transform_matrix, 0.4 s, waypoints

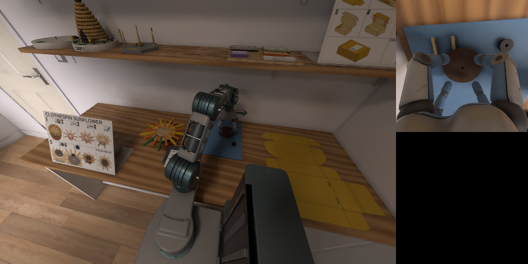R -99 -626 61, -8 -5 -100, 74 66 -10, 80, tips 0 -49 158, 49 0 158, 0 49 158, -49 0 158. Base. Head -78 44. Camera -43 83 675, 15 -70 -69, -98 -21 0
matrix: -0.666 0.741 -0.084 -0.099 0.746 0.665 -0.049 -0.626 0.019 -0.095 -0.995 0.061; gripper: 0.080; thumb: 0.000 -0.049 0.158; index: 0.049 0.000 0.158; middle: 0.000 0.049 0.158; ring: -0.049 0.000 0.158
base: 0.000 0.000 0.000
head: -1.362 0.767

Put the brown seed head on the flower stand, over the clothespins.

matrix: -0.666 0.737 -0.113 -0.097 0.745 0.664 -0.062 -0.625 0.030 -0.126 -0.992 0.060; gripper: 0.099; thumb: 0.000 -0.058 0.158; index: 0.058 0.000 0.158; middle: 0.000 0.059 0.158; ring: -0.059 0.000 0.158
head: -1.360 0.767
